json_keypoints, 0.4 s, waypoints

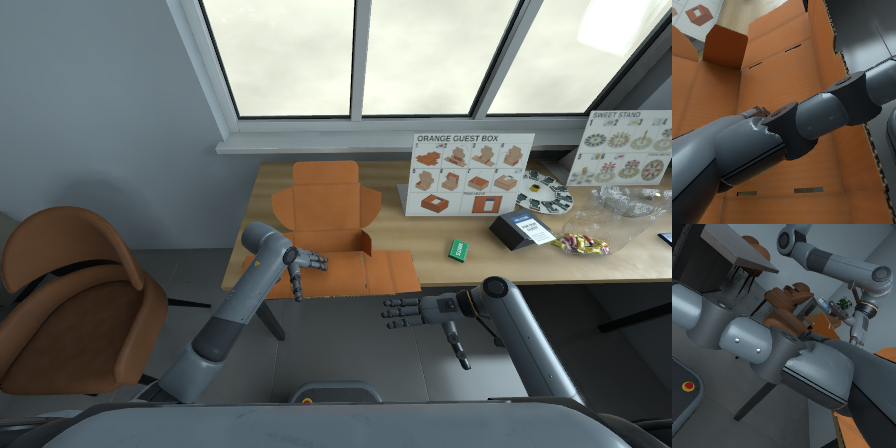R 311 -230 779, 2 27 -96, 1 96 27, 96, tips 124 2 32, 33 143 96, 6 153 101, -22 149 91. L 447 125 796, -13 25 -96, -46 84 28, 96, tips 124 -2 32, 33 -143 95, 6 -160 92, -22 -145 96. Base. Head -1 50. Camera 125 -1 1440, 64 -1 -77, -1 -100 0
{"right": {"points": [308.3, -261.5, 894.3, 310.5, -285.4, 763.2, 311.2, -173.6, 794.1], "thumb": [124.1, 2.1, 32.3], "index": [33.4, 143.0, 96.0], "middle": [5.6, 152.7, 101.4], "ring": [-22.4, 148.7, 91.4]}, "left": {"points": [462.6, 94.3, 911.0, 420.3, 173.3, 812.4, 474.1, 75.9, 779.5], "thumb": [124.0, -1.5, 31.9], "index": [33.4, -143.5, 95.2], "middle": [5.6, -159.7, 92.5], "ring": [-22.0, -145.3, 96.2]}, "base": [0.0, 0.0, 0.000], "head": [-0.011, 0.875]}

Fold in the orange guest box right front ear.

{"right": {"points": [294.6, -286.7, 892.6, 295.5, -314.7, 762.3, 296.6, -202.0, 789.6], "thumb": [124.3, 0.7, 31.5], "index": [33.6, 142.9, 96.1], "middle": [5.6, 152.4, 101.2], "ring": [-22.2, 145.0, 95.8]}, "left": {"points": [463.6, 91.9, 900.9, 417.8, 175.8, 808.0, 469.7, 79.9, 768.3], "thumb": [124.2, -0.1, 31.7], "index": [33.4, -141.0, 98.7], "middle": [5.6, -149.2, 106.5], "ring": [-23.0, -149.3, 90.2]}}
